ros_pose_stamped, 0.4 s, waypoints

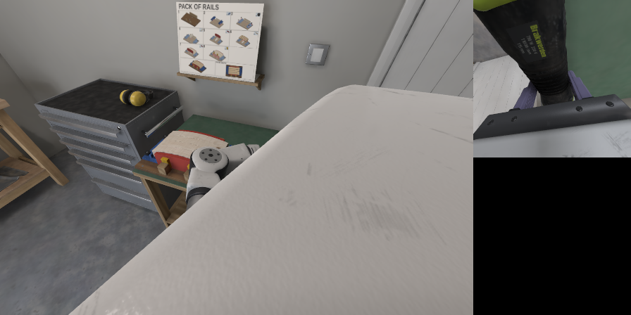R 338 -680 56, 13 -41 -90, 96 30 0, 59. Base. Head -52 42. Camera 222 -67 664, 46 -58 -67, -79 -62 0
pose: {position: {x: 0.3376, y: -0.6795, z: 0.0563}, orientation: {x: 0.579, y: 0.785, z: -0.130, w: 0.178}}
gripper: {position: 0.0589}
base: {forward: 0.0000, left: 0.0000, turn_left: 0.000}
head: {pan: -0.907, tilt: 0.733}

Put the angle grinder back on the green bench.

pose: {position: {x: 0.3366, y: -0.6775, z: 0.0520}, orientation: {x: 0.579, y: 0.785, z: -0.131, w: 0.179}}
gripper: {position: 0.0489}
base: {forward: 0.0000, left: 0.0001, turn_left: 0.000}
